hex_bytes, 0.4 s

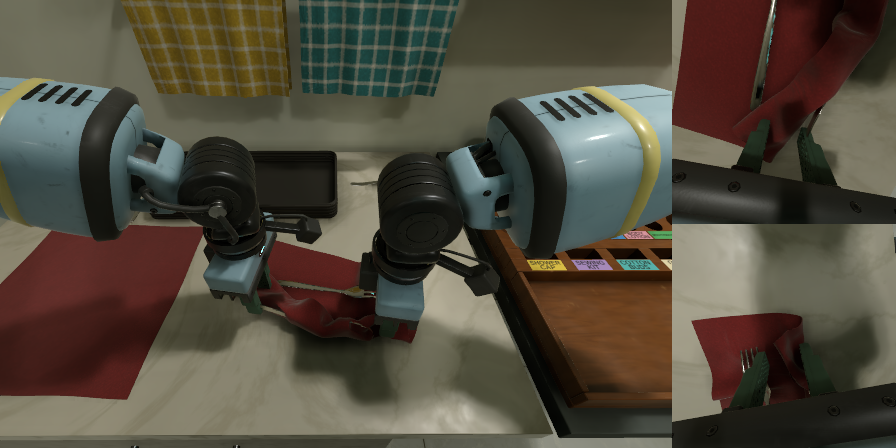R 74 381 200, 0 100 0, -16 0 -99, 36. L -116 383 234, 0 100 0, -14 0 -99, 33. Base. Head 0 45. Camera 1208, 0 71 71, 100 0 0

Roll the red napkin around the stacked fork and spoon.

8018007A58007FF81DAB5800800800800800800B37800800800800800
